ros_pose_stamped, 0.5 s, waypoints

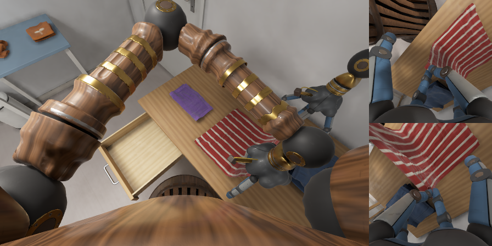R 410 -478 990, -17 20 -97, 63 -73 -26, 0, tips 0 -1 176, 115 0 177, 11 6 182, -116 0 177. L 195 -245 1012, 0 0 -100, 76 65 0, 0, tips 0 5 179, 116 0 177, -4 -7 183, -116 0 177. Base. Head 0 63. Camera 98 -6 1591, 45 0 -89, 0 -100 0
right_pose: {position: {x: 0.4099, y: -0.4782, z: 0.9900}, orientation: {x: -0.929, y: -0.346, z: 0.044, w: 0.123}}
right_gripper: {position: 0.0000}
right_thumb: {thumb_x: 0.0000, thumb_y: -0.0007, thumb_z: 0.1764}
right_index: {index_x: 0.1153, index_y: 0.0000, index_z: 0.1769}
right_middle: {middle_x: 0.0111, middle_y: 0.0060, middle_z: 0.1816}
right_ring: {ring_x: -0.1156, ring_y: 0.0002, ring_z: 0.1775}
left_pose: {position: {x: 0.1952, y: -0.2451, z: 1.0117}, orientation: {x: -0.419, y: -0.908, z: 0.000, w: 0.000}}
left_gripper: {position: 0.0000}
left_thumb: {thumb_x: 0.0000, thumb_y: 0.0051, thumb_z: 0.1793}
left_index: {index_x: 0.1159, index_y: -0.0002, index_z: 0.1772}
left_middle: {middle_x: -0.0039, middle_y: -0.0075, middle_z: 0.1827}
left_ring: {ring_x: -0.1158, ring_y: -0.0001, ring_z: 0.1769}
base: {forward: 0.0000, left: 0.0000, turn_left: 0.000}
head: {pan: 0.002, tilt: 1.100}

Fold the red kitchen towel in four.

right_pose: {position: {x: 0.4123, y: -0.4769, z: 0.9902}, orientation: {x: -0.929, y: -0.346, z: 0.044, w: 0.122}}
right_thumb: {thumb_x: 0.0000, thumb_y: 0.0304, thumb_z: 0.1494}
right_index: {index_x: 0.1160, index_y: 0.0000, index_z: 0.1771}
right_middle: {middle_x: 0.0004, middle_y: -0.0521, middle_z: 0.1297}
left_pose: {position: {x: 0.2009, y: -0.2405, z: 1.0114}, orientation: {x: -0.419, y: -0.908, z: 0.000, w: 0.001}}
left_thumb: {thumb_x: 0.0000, thumb_y: -0.0318, thumb_z: 0.1491}
left_index: {index_x: 0.1156, index_y: -0.0002, index_z: 0.1773}
left_middle: {middle_x: 0.0001, middle_y: 0.0508, middle_z: 0.1311}
left_ring: {ring_x: -0.1155, ring_y: -0.0001, ring_z: 0.1771}
head: {pan: 0.004, tilt: 1.099}
